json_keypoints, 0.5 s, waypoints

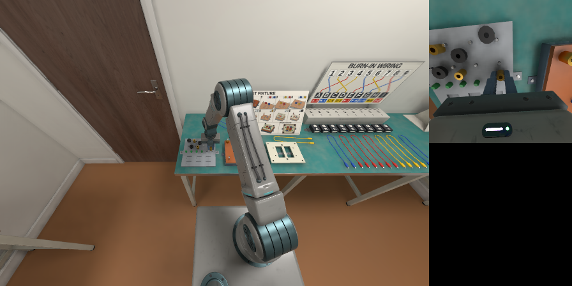R 563 165 830, 0 0 -100, -1 -100 0, 16. Base. Camera 0 149 1572, 63 -1 -78, -1 -100 0
{"arm": {"points": [562.4, 165.1, 949.8, 562.8, 183.6, 829.8, 562.3, 147.4, 829.7]}, "base": [0.0, 0.0, 0.000]}

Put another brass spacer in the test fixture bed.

{"arm": {"points": [563.0, 159.2, 973.1, 563.2, 174.1, 853.2, 563.1, 145.3, 853.1]}}
